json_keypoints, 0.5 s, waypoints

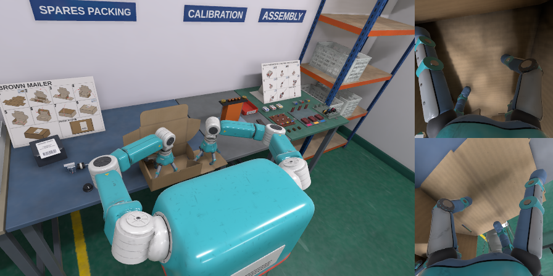R 466 -192 810, 0 1 -100, -98 -18 -1, 58, tips 0 -36 123, 90 0 114, 0 36 123, -95 0 109. L 481 32 794, 1 -2 -100, 77 64 -1, 79, tips 0 46 123, 96 0 109, 0 -46 122, -90 0 114. Base. Camera -255 329 1663, 64 -45 -63, -48 -87 14
{"right": {"points": [465.9, -193.1, 929.6, 504.7, -185.0, 809.8, 427.9, -199.0, 809.4], "thumb": [0.0, -35.6, 123.3], "index": [90.0, 0.0, 113.8], "middle": [0.0, 35.9, 123.4], "ring": [-95.4, 0.0, 109.3]}, "left": {"points": [479.6, 34.5, 914.2, 518.9, 64.0, 793.9, 442.2, 0.7, 794.5], "thumb": [0.0, 46.4, 122.8], "index": [96.0, 0.0, 108.8], "middle": [0.0, -46.5, 122.4], "ring": [-90.2, 0.0, 113.7]}, "base": [0.0, 0.0, 0.000]}

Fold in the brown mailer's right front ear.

{"right": {"points": [445.3, -162.3, 927.9, 482.8, -148.3, 808.2, 408.8, -174.3, 807.7], "thumb": [0.0, -35.4, 123.2], "index": [94.0, 0.0, 110.2], "middle": [0.0, 36.6, 123.3], "ring": [-98.4, 0.0, 105.9]}, "left": {"points": [480.0, 34.9, 899.1, 518.9, 65.1, 779.0, 442.8, 2.1, 779.2], "thumb": [0.0, 46.2, 123.3], "index": [96.3, 0.0, 108.8], "middle": [0.0, -45.7, 124.7], "ring": [-93.7, 0.0, 110.5]}}
